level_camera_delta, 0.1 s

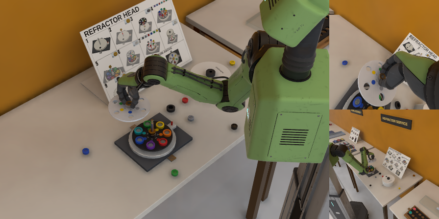R -103 1120 1174, -1 100 1, -69 -1 72, 16, tips 16 30 124, 24 62 125, 6 61 125, -10 43 55. Base. Camera 1286, 1 70 71, 100 -1 0

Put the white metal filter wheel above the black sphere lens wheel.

R548504481500499499485t501515495i499492497m500494497r500500500
